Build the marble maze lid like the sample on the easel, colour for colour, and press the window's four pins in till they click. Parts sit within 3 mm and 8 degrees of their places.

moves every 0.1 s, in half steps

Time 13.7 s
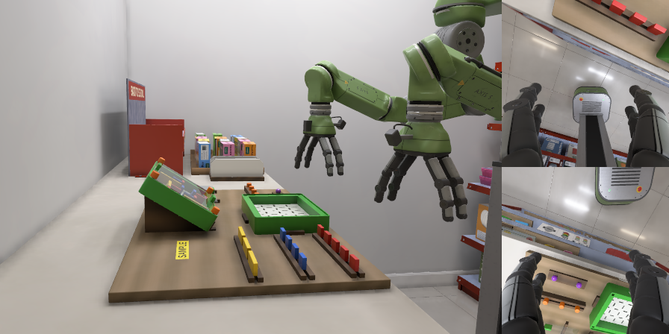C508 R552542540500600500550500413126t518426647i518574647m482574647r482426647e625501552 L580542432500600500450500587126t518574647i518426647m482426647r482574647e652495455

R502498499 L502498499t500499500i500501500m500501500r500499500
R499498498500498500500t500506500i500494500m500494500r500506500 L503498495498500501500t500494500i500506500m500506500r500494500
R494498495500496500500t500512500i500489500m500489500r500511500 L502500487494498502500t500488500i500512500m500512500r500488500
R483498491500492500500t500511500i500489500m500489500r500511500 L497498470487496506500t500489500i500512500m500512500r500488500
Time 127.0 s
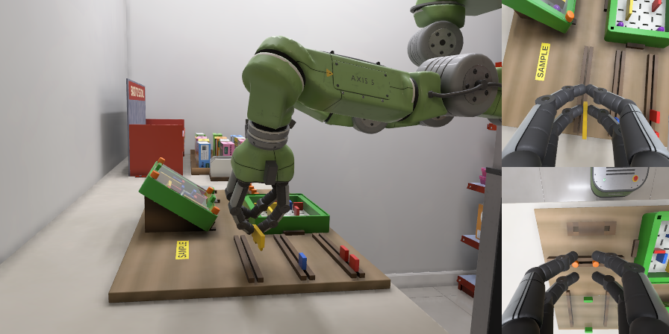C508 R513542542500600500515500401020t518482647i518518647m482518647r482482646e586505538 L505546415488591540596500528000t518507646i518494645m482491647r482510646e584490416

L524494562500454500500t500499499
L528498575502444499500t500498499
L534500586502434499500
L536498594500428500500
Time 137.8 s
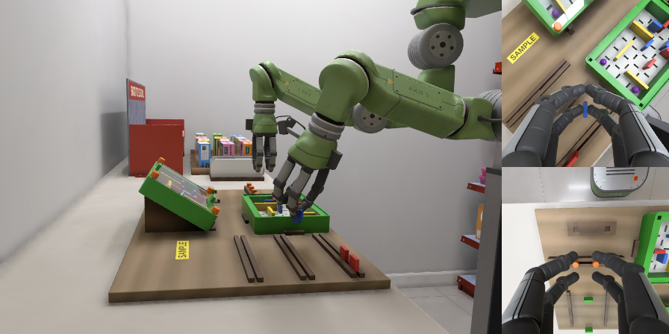C508 R513542542500600500515500401020t518482647i518518647m482518647r482482646e586505538 L523545443466591524559501581000t518506646i518493646m482491647r482510647e620503436

L505500607502426501500
L503500603502430501500
L504500591502436499500
L504500578500444500500
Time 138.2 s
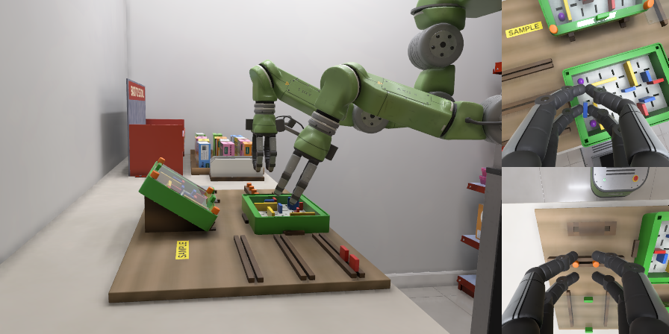C508 R513542542500600500515500401020t518482647i518518647m482518647r482482646e586505538 L523545465458591504510500599000t518506646i518493646m482491647r482510647e623504443

L503500560501458502500
L504502543502470501500
L505510524502482499500
L503518510500492500500
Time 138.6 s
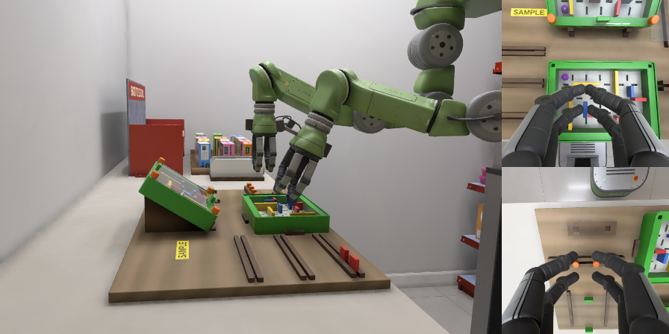C508 R513543542500600500515500401020t518482647i518518647m482518647r482482646e586505538 L523546474458590494487500599000t518506646i518493646m482491647r482510647e620503448

L502518501500496500500
L502512499
L502506499
hold
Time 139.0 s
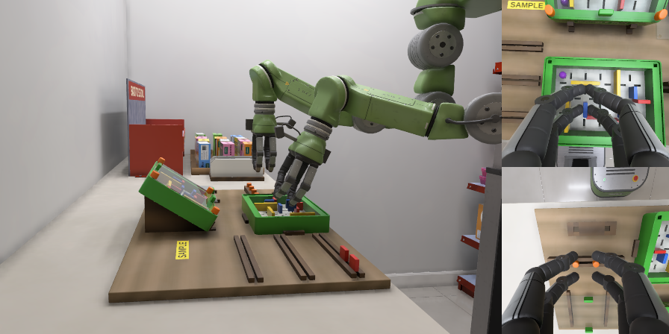C508 R513542542500600500515500401020t518482647i518518647m482518647r482482646e586505538 L523550475458591493484500599000t518506646i518493646m482491647r482510647e620503449

hold
hold
hold
L503500497500502500500
L505504496
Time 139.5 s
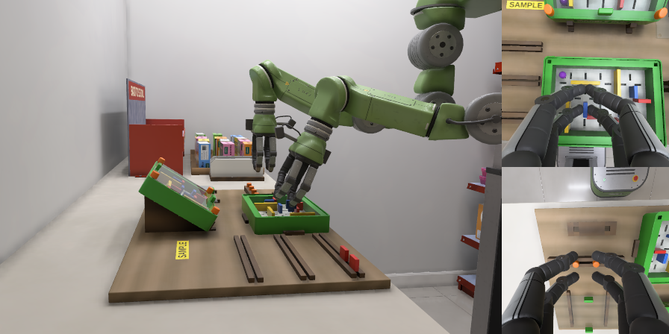C508 R513543542500600500515500401020t518482647i518518647m482518647r482482646e586505538 L523550475458591493485500599000t518506646i518493646m482491647r482510647e620504449

L505508496
L503512497
L504514499
L502512499
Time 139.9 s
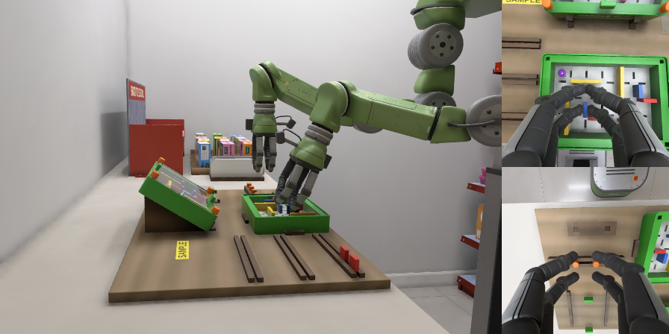C508 R513542542500600500515500401020t518482647i518518647m482518647r482482646e586505538 L524553475458591493485500599000t518506646i518493646m482491647r482510647e620505448

L502508499
L502506499
hold
hold
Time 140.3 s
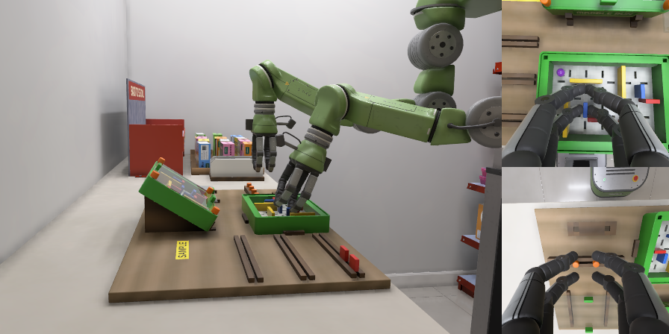C508 R513542542500600500515500401020t518482647i518518647m482518647r482482646e586505538 L524554475458591493485500599000t518506646i518493646m482491647r482510647e620505448

hold
hold
L501500498
Lt500500499i500501499m500504498r500496498e499510498
L504500499t500505500i500496500m500499499r500501499
